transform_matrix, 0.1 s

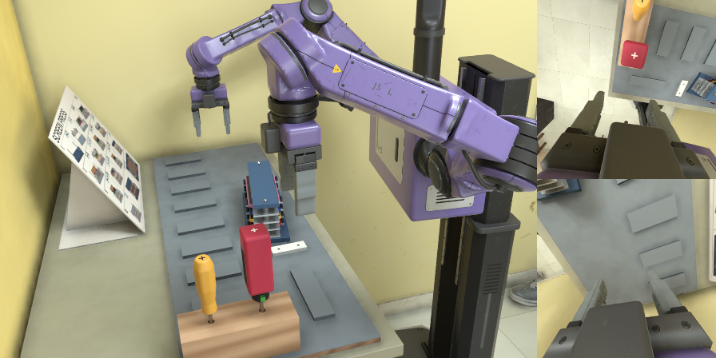R 543 -255 144, 0 0 -100, 100 -3 0, 70. L 416 430 288, 0 0 -100, 13 -99 0, 70. Base. Camera 514 1119 662, -7 -89 -45, -99 11 -6
right matrix: 0.026 1.000 -0.002 0.543 1.000 -0.026 -0.002 -0.255 -0.002 -0.002 -1.000 0.144; gripper: 0.070
left matrix: 0.992 0.129 0.002 0.416 0.129 -0.992 -0.002 0.430 0.002 0.003 -1.000 0.288; gripper: 0.070
base: 0.000 0.000 0.000

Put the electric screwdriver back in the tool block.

done
